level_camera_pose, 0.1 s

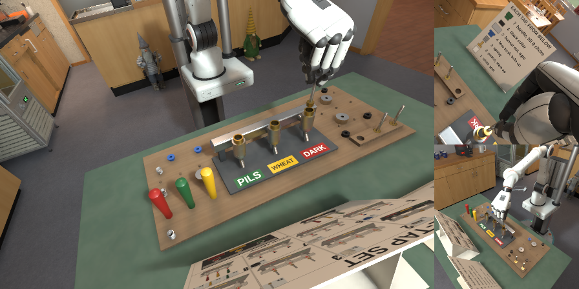R 205 279 479, 0 100 0, 67 0 -74, 0, tips 21 55 177, 23 79 178, 9 63 94, -15 59 84, -31 58 76. Base. Camera 518, -10 70 71, 99 14 0
R551570370500600500567500426000t500500500i500500500m500500500r500500500l500500500 B500500500

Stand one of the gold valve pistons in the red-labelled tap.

Rt501507498i501494498
